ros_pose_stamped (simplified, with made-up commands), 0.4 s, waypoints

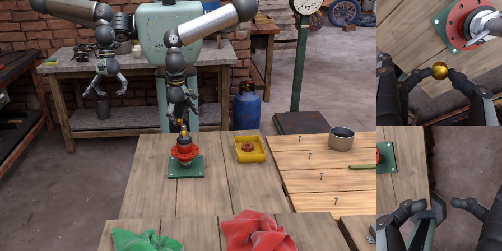R 443 -236 1038, 28 1 -96, -1 -100 -1, 36, tips 0 -28 129, 23 101 131, 0 26 130, -23 101 131. L 490 27 944, 0 0 -100, 77 -64 0, 23, tips 0 22 145, 23 -86 142, 0 -19 146, -23 -83 143. Base. Camera 1661 84 1544, -88 -2 -47, 1 100 -5
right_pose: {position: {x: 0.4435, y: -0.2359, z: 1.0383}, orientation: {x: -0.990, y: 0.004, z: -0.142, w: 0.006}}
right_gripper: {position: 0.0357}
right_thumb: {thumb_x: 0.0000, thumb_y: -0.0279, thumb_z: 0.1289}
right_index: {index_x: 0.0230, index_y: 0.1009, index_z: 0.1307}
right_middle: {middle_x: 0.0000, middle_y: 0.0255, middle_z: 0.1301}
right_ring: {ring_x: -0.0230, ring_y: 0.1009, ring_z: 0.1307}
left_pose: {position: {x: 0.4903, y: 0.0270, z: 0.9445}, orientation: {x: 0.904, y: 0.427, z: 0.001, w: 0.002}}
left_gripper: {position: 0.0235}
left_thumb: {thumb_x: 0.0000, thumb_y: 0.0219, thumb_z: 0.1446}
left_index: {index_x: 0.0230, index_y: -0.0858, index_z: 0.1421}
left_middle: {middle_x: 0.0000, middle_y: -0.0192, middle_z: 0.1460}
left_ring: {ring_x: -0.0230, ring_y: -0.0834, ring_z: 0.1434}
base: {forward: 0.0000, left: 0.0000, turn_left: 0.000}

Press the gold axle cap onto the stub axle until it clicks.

right_pose: {position: {x: 0.4364, y: -0.2474, z: 1.0395}, orientation: {x: -0.990, y: 0.003, z: -0.143, w: 0.001}}
right_gripper: {position: 0.0362}
right_thumb: {thumb_x: 0.0000, thumb_y: -0.0286, thumb_z: 0.1289}
right_index: {index_x: 0.0230, index_y: 0.1028, index_z: 0.1288}
right_middle: {middle_x: 0.0000, middle_y: 0.0256, middle_z: 0.1299}
right_ring: {ring_x: -0.0230, ring_y: 0.1028, ring_z: 0.1288}
left_pose: {position: {x: 0.5663, y: 0.0412, z: 1.0076}, orientation: {x: 0.904, y: 0.427, z: 0.001, w: 0.001}}
left_gripper: {position: 0.0090}
left_thumb: {thumb_x: 0.0000, thumb_y: 0.0054, thumb_z: 0.1386}
left_index: {index_x: 0.0230, index_y: -0.0886, index_z: 0.1401}
left_middle: {middle_x: 0.0000, middle_y: 0.0047, middle_z: 0.1359}
left_ring: {ring_x: -0.0230, ring_y: -0.0882, ring_z: 0.1396}
base: {forward: 0.0002, left: 0.0001, turn_left: 0.000}
